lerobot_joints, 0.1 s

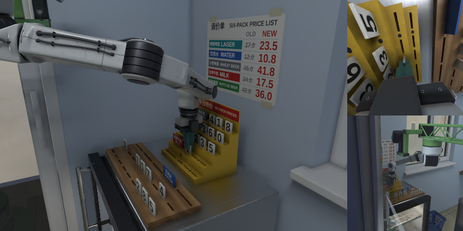R joints 31 82 -111 66 -89 68 -57, 891 43 86, 0 0 -100, -100 -6 0, 4. Torso joints 578. Base. Camera 490 -752 492, 37 88 -30, 92 -40 -1
{"j1.pos": 31.3, "j2.pos": 81.8, "j3.pos": -110.6, "j4.pos": 66.1, "j5.pos": -89.2, "j6.pos": 67.7, "j7.pos": -57.5, "grip.pos": 4, "t1.pos": 578.4, "forward.pos": 0.0, "left.pos": 0.0, "turn_left.pos": 0.0}

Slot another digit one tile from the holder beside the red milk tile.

{"j1.pos": 31.2, "j2.pos": 81.7, "j3.pos": -110.6, "j4.pos": 65.9, "j5.pos": -89.2, "j6.pos": 67.7, "j7.pos": -57.6, "grip.pos": 20, "t1.pos": 578.2, "forward.pos": 0.1, "left.pos": 0.1, "turn_left.pos": 0.0}
